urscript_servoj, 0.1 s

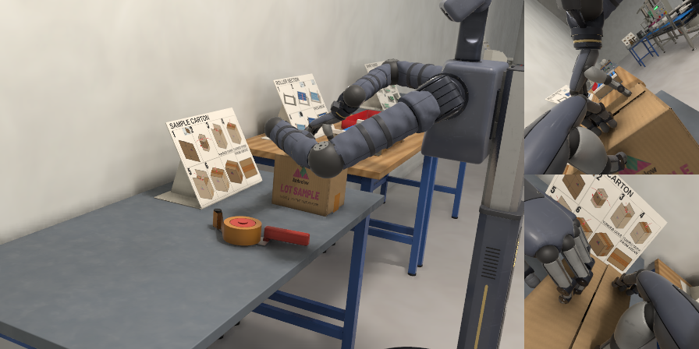R joints 90 29 -102 117 47 -83 98, 502 -57 972, 1 0 -100, 100 -6 1, 96, tips 16 -13 123, 22 105 124, 5 107 125, -13 107 121, -28 105 102. L joints 51 39 -58 90 118 -58 -68, 500 40 958, -3 -48 -88, 6 88 -48, 39, tips 15 -20 124, 21 -73 126, 4 -74 125, -12 -74 122, -28 -76 109. Torso joints 726. Base. Camera -273 1869 1446, 44 -86 -27, -88 -47 7
servoj([1.5789, 0.5093, -1.7843, 2.0458, 0.8152, -1.4448, 1.7169]) # right
rq_move(0) # right
set_thumb([0.016, -0.013, 0.123]) # right
set_index([0.022, 0.105, 0.124]) # right
set_middle([0.005, 0.107, 0.125]) # right
set_ring([-0.013, 0.107, 0.121]) # right
set_little([-0.028, 0.105, 0.102]) # right
servoj([0.8848, 0.6721, -1.0128, 1.5735, 2.0552, -1.0114, -1.1830]) # left
rq_move(153) # left
set_thumb([0.015, -0.020, 0.124]) # left
set_index([0.021, -0.073, 0.126]) # left
set_middle([0.004, -0.074, 0.125]) # left
set_ring([-0.012, -0.074, 0.122]) # left
set_little([-0.028, -0.076, 0.109]) # left
set_torso([0.726])
set_base([0.000, 0.000, 0.0000])

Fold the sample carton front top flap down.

servoj([1.5745, 0.5125, -1.7861, 2.0368, 0.8241, -1.4373, 1.7091]) # right
set_thumb([0.016, -0.012, 0.123]) # right
set_index([0.021, 0.106, 0.124]) # right
set_middle([0.003, 0.106, 0.125]) # right
servoj([0.8856, 0.6701, -1.0186, 1.5651, 2.0500, -1.0163, -1.1823]) # left
rq_move(160) # left
set_middle([0.004, -0.069, 0.125]) # left
set_base([0.000, 0.000, 0.0001])
